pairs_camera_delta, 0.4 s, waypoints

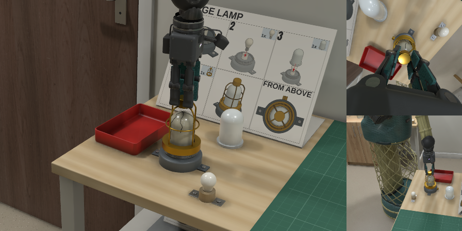R 24 -45 1254, -4 89 44, -28 42 -86, 29. Camera 678, 5 -90 -44

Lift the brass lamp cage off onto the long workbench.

position x=+10 y=-84 z=-42 rotation rx=-1.3 ry=+22.3 rz=+10.8 grip=-6
